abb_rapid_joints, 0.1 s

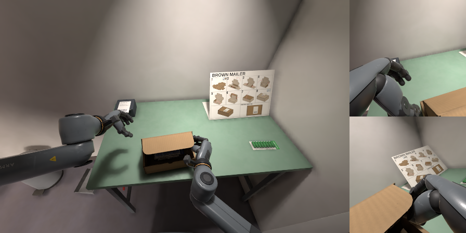R joints -9 28 -47 115 -61 -57 143, 495 -86 133, 75 44 -49, 59 -78 20, 0, tips 18 39 123, 24 58 127, 6 52 125, -13 47 120. L joints 23 93 -45 142 27 -46 108, 502 186 221, 17 -42 -89, -96 -26 -6, 55, tips 17 -11 123, 27 -83 125, 6 -82 124, -16 -83 121. Torso joints 714. Base. Head -1 45. Camera 131 -1 652, 71 -1 -70, -1 -100 0
T_ROB_R: MoveAbsJ [-9.2,27.7,-47.0,115.3,-60.8,-57.0,143.3], vmax, fine, tool0;
T_ROB_R: g_MoveTo 0.0;
T_ROB_R: Set_thumb [18.3,39.0,123.1];
T_ROB_R: Set_index [24.5,58.4,126.8];
T_ROB_R: Set_middle [5.6,52.2,124.8];
T_ROB_R: Set_ring [-12.6,47.4,120.4];
T_ROB_L: MoveAbsJ [22.9,92.9,-45.1,142.1,27.1,-45.9,108.2], vmax, fine, tool0;
T_ROB_L: g_MoveTo 55.0;
T_ROB_L: Set_thumb [17.0,-11.1,123.2];
T_ROB_L: Set_index [26.8,-82.7,124.8];
T_ROB_L: Set_middle [5.6,-82.4,124.3];
T_ROB_L: Set_ring [-15.8,-82.7,121.1];
Set_torso [714.1];
Set_base [0.0,0.0,0.0];
Set_head [-0.6,44.7];

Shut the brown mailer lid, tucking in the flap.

T_ROB_R: MoveAbsJ [-9.1,27.9,-47.0,115.1,-60.2,-56.7,143.0], vmax, fine, tool0;
T_ROB_R: g_MoveTo 0.1;
T_ROB_R: Set_thumb [18.4,51.8,118.3];
T_ROB_R: Set_index [23.7,43.7,122.3];
T_ROB_R: Set_middle [5.6,50.9,124.0];
T_ROB_R: Set_ring [-12.7,48.1,119.6];
T_ROB_L: MoveAbsJ [35.7,89.3,-47.2,142.4,45.2,-56.8,94.2], vmax, fine, tool0;
T_ROB_L: g_MoveTo 55.2;
T_ROB_L: Set_thumb [16.5,-11.8,123.1];
T_ROB_L: Set_index [27.0,-83.5,123.9];
T_ROB_L: Set_ring [-16.0,-82.8,121.1];
Set_base [0.1,0.0,0.0];
